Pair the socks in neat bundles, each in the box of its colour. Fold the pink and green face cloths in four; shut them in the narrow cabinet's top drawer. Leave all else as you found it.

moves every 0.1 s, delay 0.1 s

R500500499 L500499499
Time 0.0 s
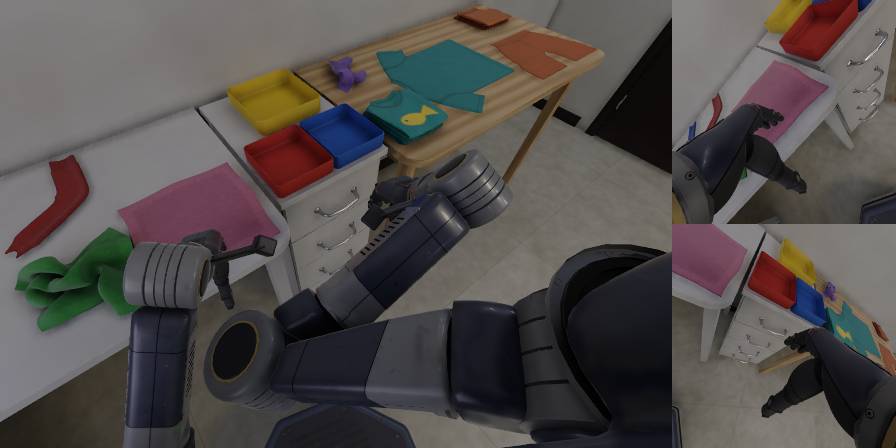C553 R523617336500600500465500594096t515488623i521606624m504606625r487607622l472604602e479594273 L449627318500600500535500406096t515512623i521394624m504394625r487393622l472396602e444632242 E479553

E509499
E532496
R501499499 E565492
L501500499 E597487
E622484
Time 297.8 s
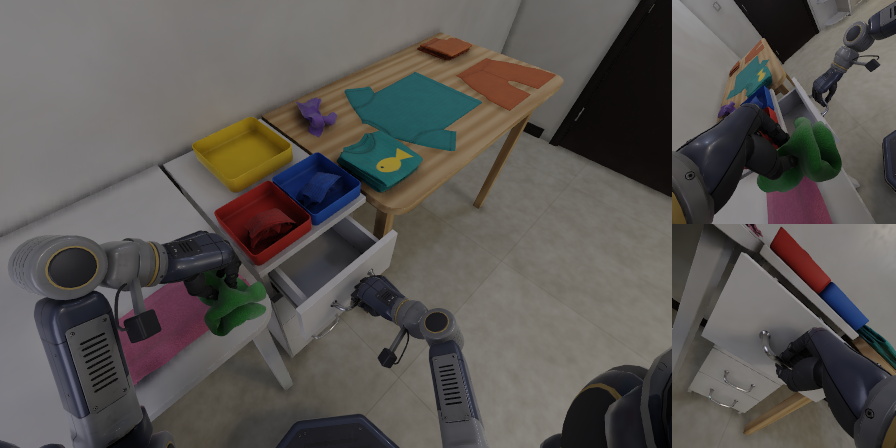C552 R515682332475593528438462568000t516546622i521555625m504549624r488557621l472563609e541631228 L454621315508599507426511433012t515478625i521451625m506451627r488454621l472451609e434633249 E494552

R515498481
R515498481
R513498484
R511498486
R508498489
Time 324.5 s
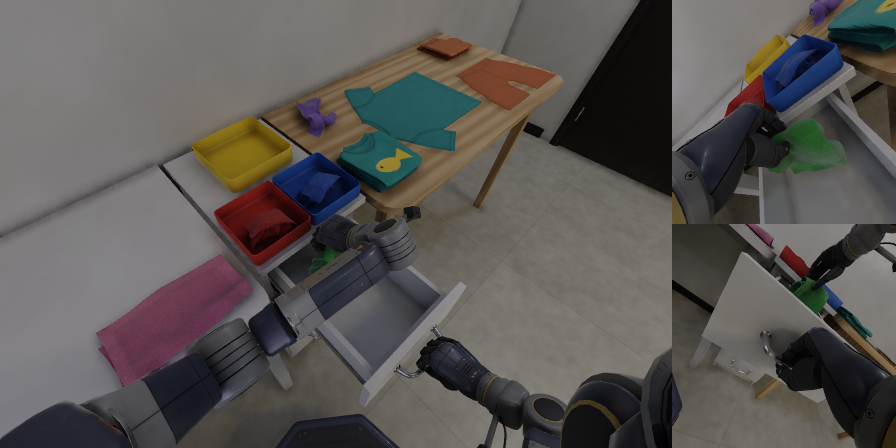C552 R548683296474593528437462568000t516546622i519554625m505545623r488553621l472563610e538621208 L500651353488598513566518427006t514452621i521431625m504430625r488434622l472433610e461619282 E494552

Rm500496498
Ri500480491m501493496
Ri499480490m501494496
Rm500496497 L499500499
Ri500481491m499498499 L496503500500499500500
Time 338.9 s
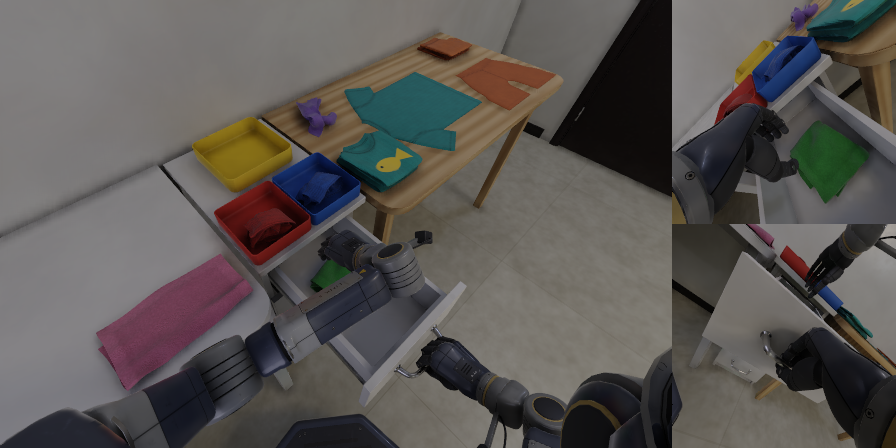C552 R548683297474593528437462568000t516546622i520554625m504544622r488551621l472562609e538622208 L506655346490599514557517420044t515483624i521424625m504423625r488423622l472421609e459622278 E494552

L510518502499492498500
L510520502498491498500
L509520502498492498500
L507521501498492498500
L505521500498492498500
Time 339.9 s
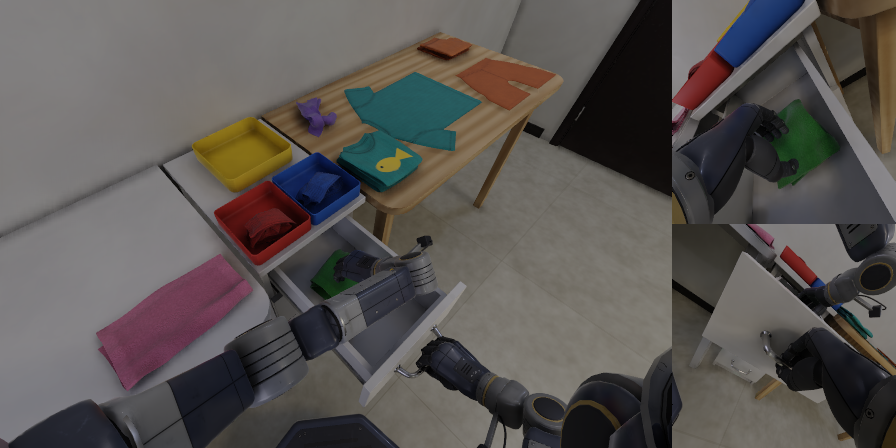C552 R547683296474593528437462568000t516546622i520554625m504544622r488551621l472562609e538621208 L514679348493600506576509436044t515483624i521424625m504423625r488423622l472421609e475613281 E494552

L500516499
Rt507528485i500479491m502494496 L499512499500500500500
L499508499
Ri500480491 L499504499
Rt507528484l500496499
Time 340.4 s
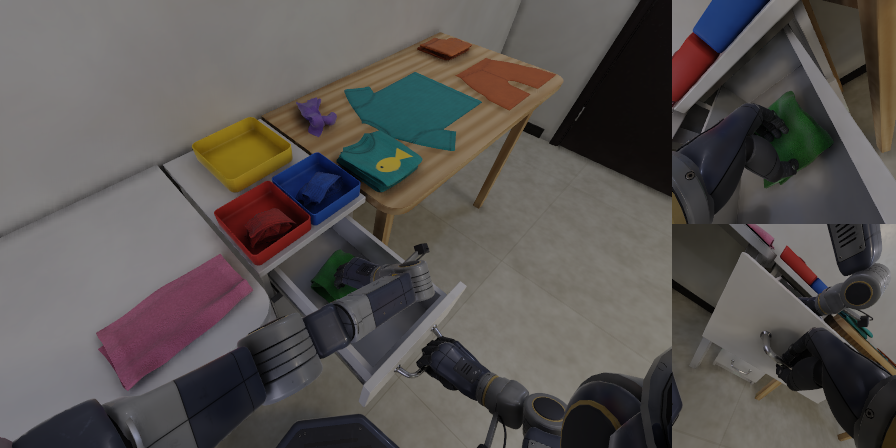C552 R547683297474593528437462568000t516546622i518554626m503544623r488551621l472562609e538622208 L514686348493600506577509436044t515483624i521424625m504423625r488423622l472421609e480610282 E494552

Lm500501500r500501499
Ri499479490 Lt500500501
hold
Ri499478489 L497501500m501501501
L494501502500502500500
L491501505500503500500
Ri500479490 L488502507500503500500r499499501
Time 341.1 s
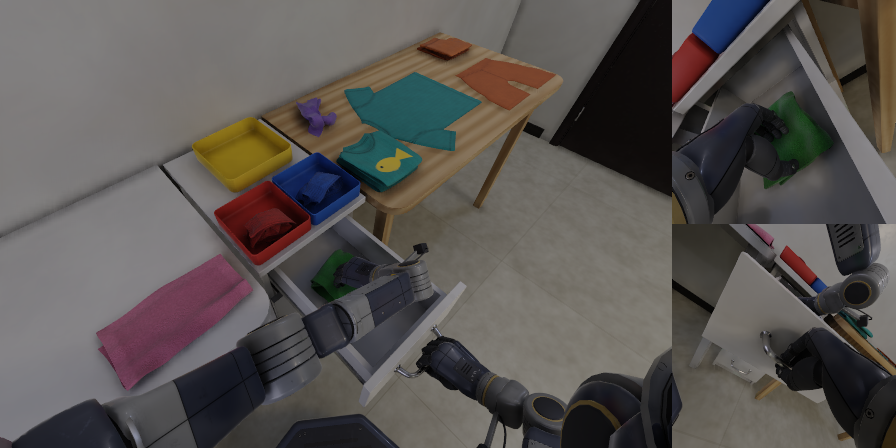C552 R547683297474593528437462568000t516546622i520554626m503544622r488550621l472561609e538622209 L513686349493600506576510435044t515483625i521425625m504424625r488424621l472421609e479611282 E494552

L487502508500504500500
L486502507500504500500i500498500m500499500
L486501507500504500500t500499499
L487502507500504500500
L487502507500503500500m500499500r500499500
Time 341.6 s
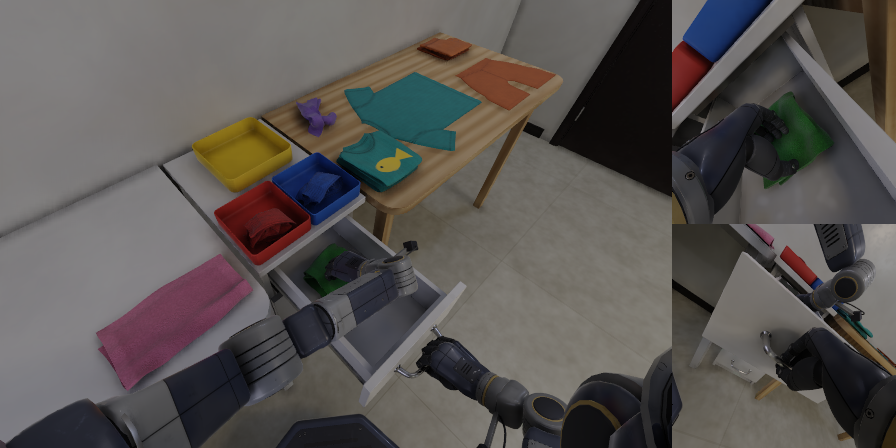C552 R547683297474593528437462568000t516546622i520554626m503544622r488550621l472561609e538622209 L508686353493599507571510430043t515483625i521424625m504424625r487424622l472421609e473614282 E494552

L486501507500503500500
L486501507500504500500m500499500
L487502507500504500500i500498501
L487502507500504500500m500499501
L487501507500504500500
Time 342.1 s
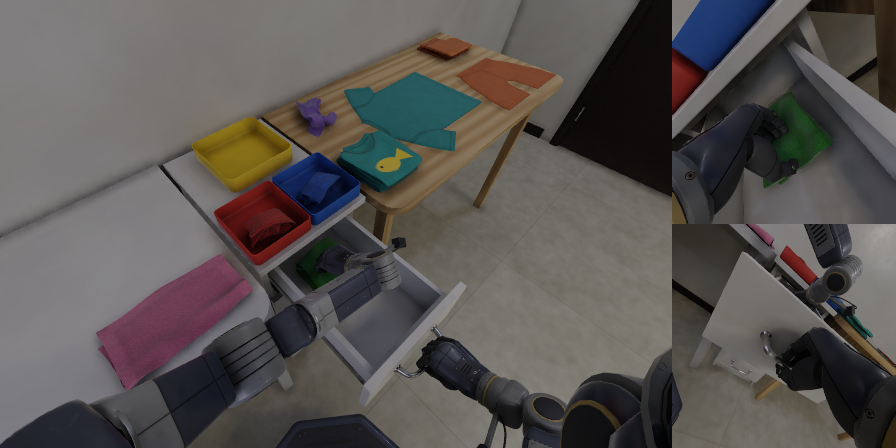C552 R547683297474593528437462568000t516546622i520554626m503544622r488550621l472561609e538622209 L502686358493599508566510426043t515482624i521424625m504424625r487423622l472421609e467617282 E494552

L488501506500503500500m500499501
L490502505500502500500t500500501
L491502503500502500500
L493502502i500499500m500499500r501499500
L495502500
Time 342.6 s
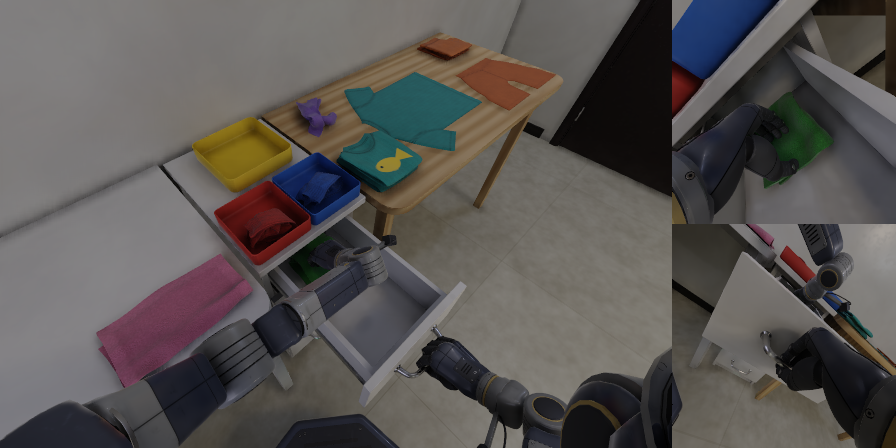C552 R547683297474593528437462568000t516546622i520554626m503544622r488550621l472561609e538622209 L497686362494599509562511422044t515483625i521423626m504424626r487423622l472421609e462618282 E494552

hold
hold
L499495497502500502500t500504499i500495499m500496500r500496500l500497500
L501487494504500504500t500514499i500485499m500486500r500486500l500488500
L508478486507501506500i500484499m500484500
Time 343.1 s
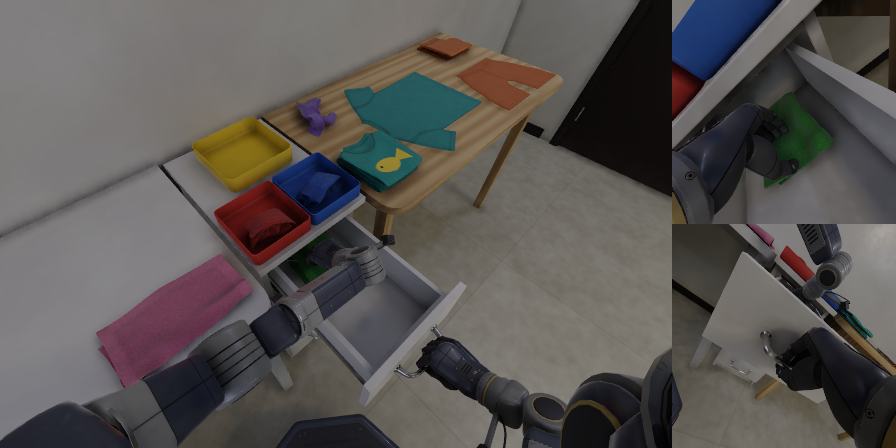C552 R547683297474593528437462568000t516546622i520554626m503544622r488550621l472561609e538622208 L496685362492599510562513422046t515483625i521422626m504422625r488422622l472420609e462619282 E494552

Rt508529484 L514469478508503506500t500508500i500492500m500492500r499493500
L514463474505506504500i500501500m500499500
L511460474501508501500m500503500r500501500
L508458476498510499500t500499500e484508491
L505457479497512499500
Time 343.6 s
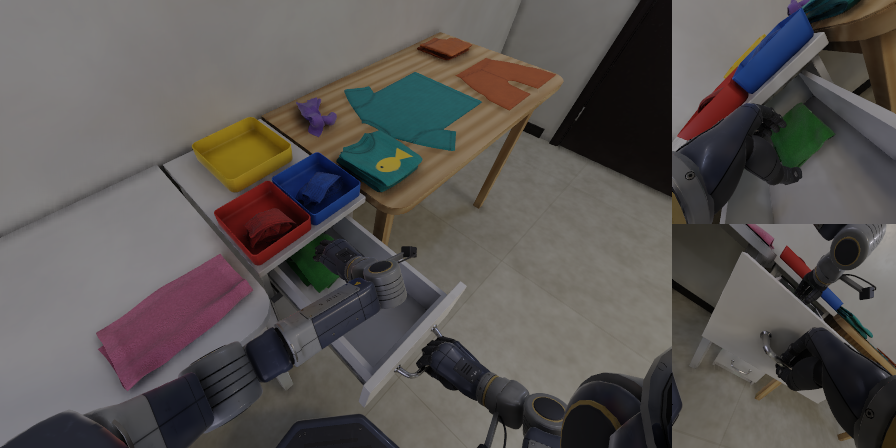C552 R547683296474593528437462568000t516546622i520554626m503544622r488550621l472561609e538622208 L502668351487597520554524419070t515495624i521411625m504410625r487410622l472409609e458624275 E494552

L501460483497513499500
L498465487498513499500
L494469489498514500500
L490471489498515500500
L487473488498515499500
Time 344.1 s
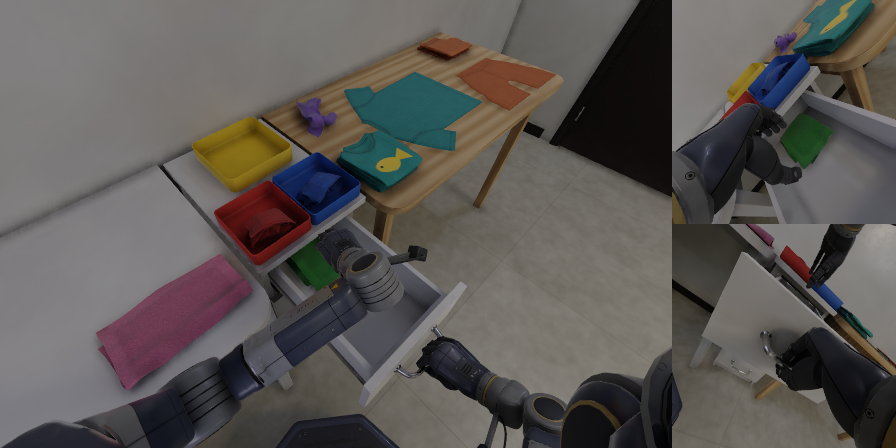C552 R547682297474593528437462568000t516546622i520554626m503544622r488550621l472561609e538622208 L503648343493598518532520407068t515495624i521411625m504411625r488411622l472409609e450627271 E494552

L484475486498515500500
L480476486499515500500
L478479486498515500500
L477482485498515500500
L475485486498515500500
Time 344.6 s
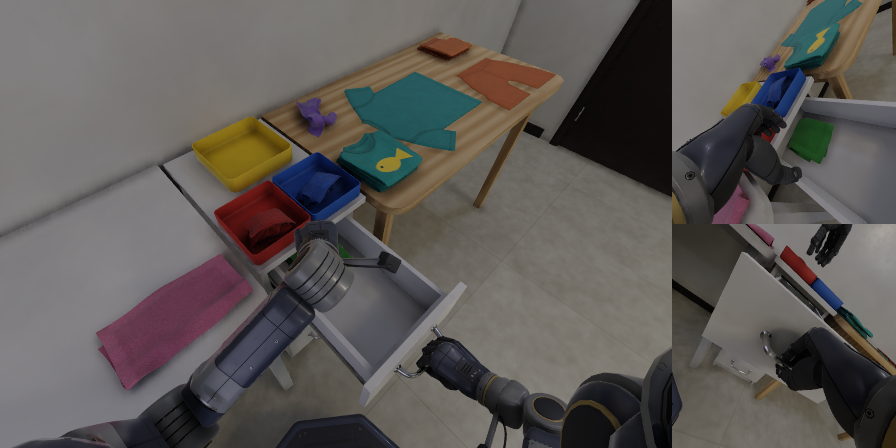C552 R548682297474593528437462568000t516546622i520554626m503544622r488550621l472561609e538622208 L494634336499599516504516401068t515495624i521411625m504411625r488411622l472409609e443631262 E494552

L473489486498515500500
L471491486498515500500
L465493486499515500500
L460494485499515501500
L456495485498515501500
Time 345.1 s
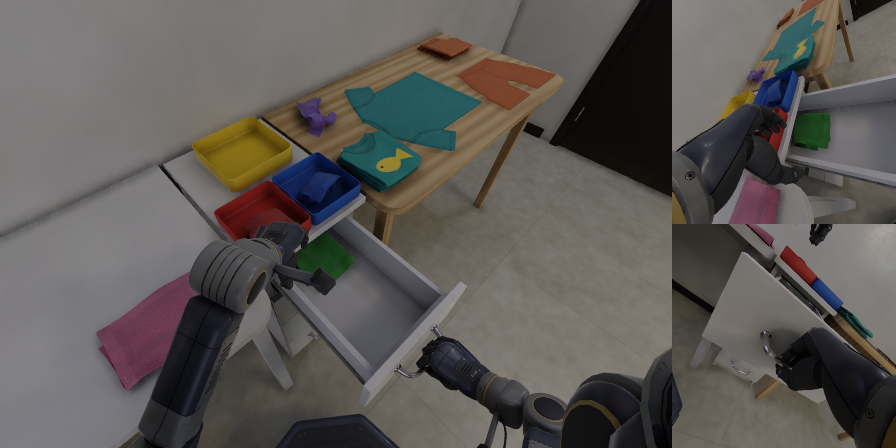C552 R548682297474593528437462568000t516546622i520554626m503544622r488550621l472561609e538622208 L478628328503599513476513404068t515495624i521411625m504411625r488411622l472409609e440634248 E494552

L452496485498515501500
L451496485498515501500
L451497485499515501500
L452498486499514501500
L454500487498513501500
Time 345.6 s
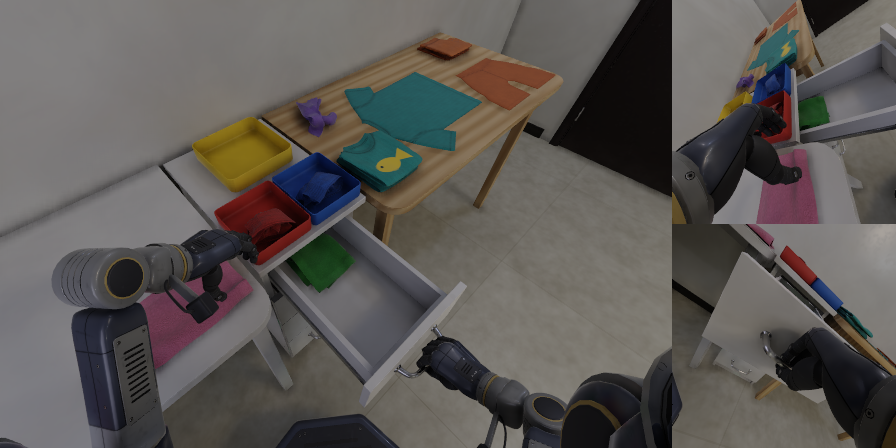C552 R548682297474593528437462568000t516546622i520554626m503544622r488550621l472561609e538622209 L452626321505599509450510414068t515495624i521411625m504411625r488411622l472409609e440634244 E494552

L455504489498512501500
L457507490498511501500
L462509491498509502500e484496505
L468509493499507502500
L476508494499505501500
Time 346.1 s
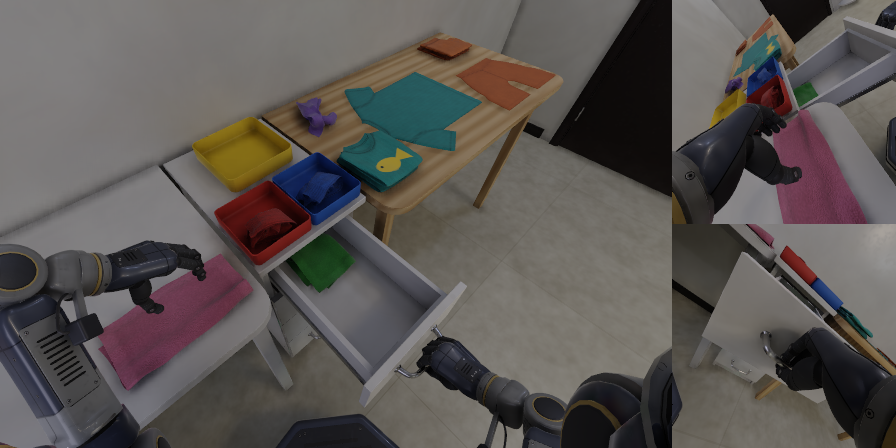C552 R548683297474593528437462568000t516546622i520554626m503544622r488550621l472561609e538622209 L428629315505600505432507427068t515495624i521411625m504411625r488411622l472409609e432632249 E494552

L484505496499503501500
L491502498
hold
L500500499500500500500
hold
